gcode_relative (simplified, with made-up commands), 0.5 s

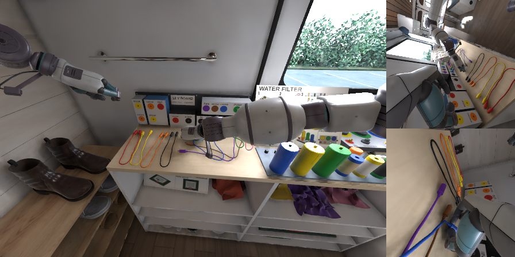R 808 -8 6, 65 -21 -73, 30 95 0, 2, tips 24 42 133, 28 72 134, 9 56 79. L 755 335 254, 65 -6 -76, 8 100 0, 13, tips 24 -34 133, 26 -82 135, 9 -54 93. Base. Head 0 35. Camera 261 0 457, 81 0 -58, 0 -100 0

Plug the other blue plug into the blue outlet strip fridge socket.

T1 G91 G1 X0.6 Y0.1 Z3.5 A-1.0 B-1.9 C0.1 S0.3
T1 M100 (thumb) 0.6 3.1 -1.0
T1 M100 (index) 0.3 -1.7 -0.7
T2 G91 G1 X0.0 Y0.0 Z0.0 A0.0 B0.0 C0.0 S13.5
